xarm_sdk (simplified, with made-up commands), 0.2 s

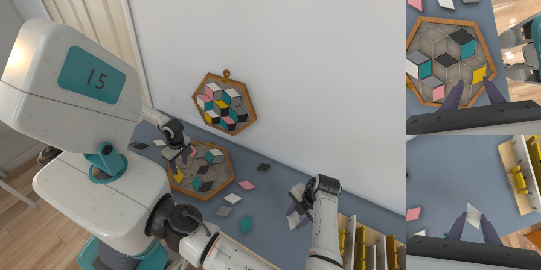R 326 -559 81, 0 -1 -100, -61 -79 1, 43. L 335 -34 82, 1 -1 -100, -98 20 -1, 58. Base. Camera -75 -358 834, 62 31 -72, 45 -89 0
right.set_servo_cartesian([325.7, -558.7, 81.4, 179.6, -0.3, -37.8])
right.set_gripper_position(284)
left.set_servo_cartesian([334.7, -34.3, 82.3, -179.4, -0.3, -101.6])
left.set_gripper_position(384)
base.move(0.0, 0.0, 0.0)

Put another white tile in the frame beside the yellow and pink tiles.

right.set_servo_cartesian([331.5, -506.2, 82.4, 180.1, -0.2, -33.8])
right.set_gripper_position(222)
left.set_servo_cartesian([342.9, 18.1, 81.3, -179.9, -0.2, -93.6])
base.move(-0.1, 0.0, 0.0)
